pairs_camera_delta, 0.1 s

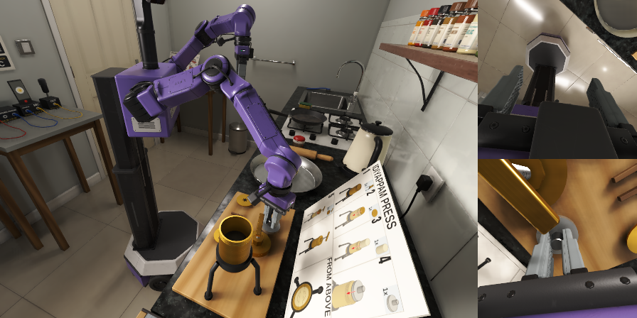R 100 190 664, -6 85 53, -72 -40 56, 17. L 5 -346 919, -6 85 52, 10 53 -84, 94. Camera 542, 6 -85 -52

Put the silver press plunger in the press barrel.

R: position x=+2 y=-25 z=-16 rotation rx=+0.1 ry=-1.1 rz=-0.6 grip=-5 | L: position x=+0 y=+0 z=+0 rotation rx=+0.0 ry=-0.1 rz=-0.1
